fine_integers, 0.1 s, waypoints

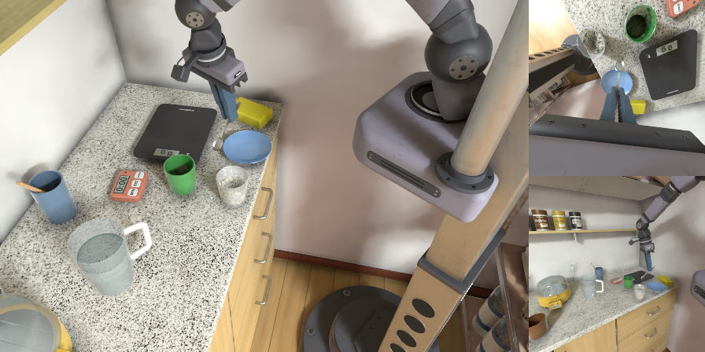R 422 217 156, 1 -23 -97, 100 4 0, 7. Camera -166 725 764, 48 -50 -72, -73 -69 0
42244,21683,15588,20602,21338,-2302,686

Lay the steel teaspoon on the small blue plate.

41830,15823,11181,23407,21970,964,34
